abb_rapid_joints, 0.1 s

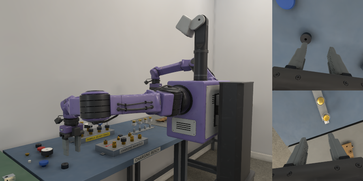R joints 142 33 19 71 113 94 -103, 577 -385 238, 0 0 -100, 98 -18 0, 50. L joints 97 78 76 102 -59 -100 -123, 474 416 69, 0 0 -100, 3 -100 0, 50. Torso joints 749. Base. Camera -340 908 405, 65 -75 -6, -76 -65 0
T_ROB_R: MoveAbsJ [141.9,33.3,19.4,71.3,113.5,93.6,-102.5], vmax, fine, tool0;
T_ROB_R: g_MoveTo 49.5;
T_ROB_L: MoveAbsJ [97.0,78.2,76.4,102.3,-59.3,-99.7,-123.4], vmax, fine, tool0;
T_ROB_L: g_MoveTo 49.7;
Set_torso [748.7];
Set_base [0.0,0.0,0.0];

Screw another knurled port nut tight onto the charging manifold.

T_ROB_L: MoveAbsJ [96.0,79.0,74.7,97.6,-60.8,-96.3,-118.6], vmax, fine, tool0;
